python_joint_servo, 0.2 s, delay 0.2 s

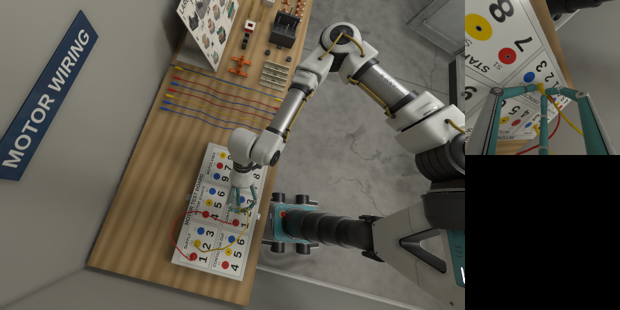R joints 78 57 -96 120 103 -51 -49, 446 -65 68, -12 60 -79, -16 77 61, 16, tips 0 -20 200, 6 9 198, -8 9 197. Torso joints 427. Base. Camera 565 -60 847, -10 -25 -96, -99 -7 12
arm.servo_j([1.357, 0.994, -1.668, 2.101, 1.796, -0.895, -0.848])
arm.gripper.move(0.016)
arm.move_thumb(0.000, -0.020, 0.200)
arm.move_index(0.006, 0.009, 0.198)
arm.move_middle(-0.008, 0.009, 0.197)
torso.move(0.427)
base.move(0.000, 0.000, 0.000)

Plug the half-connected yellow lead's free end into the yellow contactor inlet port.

arm.servo_j([1.377, 0.981, -1.677, 2.114, 1.785, -0.900, -0.812])
arm.gripper.move(0.000)
arm.move_index(-0.004, 0.002, 0.194)
arm.move_middle(0.004, 0.003, 0.193)
